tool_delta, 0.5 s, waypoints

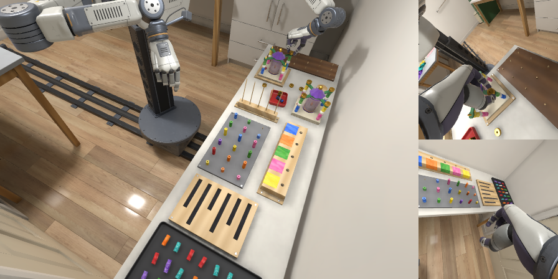R -101 507 589, 1 100 0, 38 0 -92, 17, tips 15 24 125, 15 69 126, 6 43 74, -10 40 66, -22 39 60. L 407 599 942, 0 100 0, 74 0 -67, 6, tips 16 -32 124, 15 -62 125, 7 -45 63, -10 -43 56, -22 -42 50. Base. Camera 1517, 3 81 58, 100 -4 0

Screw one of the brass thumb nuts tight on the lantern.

R500500499500500500501t500500500i500500500m500500500r500500500l500500499 L501500500500500498494t499496499i500504499m500500501r500501500l500500500 B500500500
